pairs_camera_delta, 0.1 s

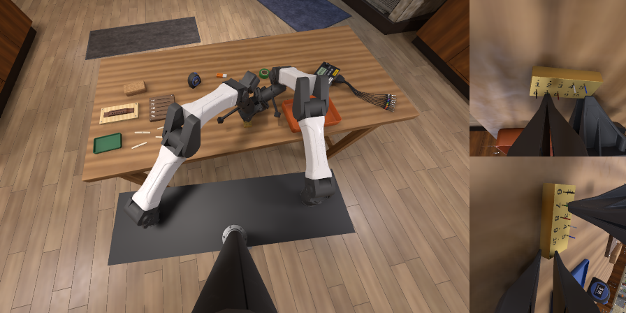R 83 -227 811, -77 35 53, -63 -25 -74, 15. L 67 -178 773, 47 15 87, -38 -85 35, 0. Camera 681, 0 -38 -93

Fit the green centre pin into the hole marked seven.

R: position x=+0 y=+0 z=+0 grip=-1 | L: position x=-2 y=+3 z=+3 rotation rx=-0.6 ry=-0.6 rz=+0.2 grip=+8
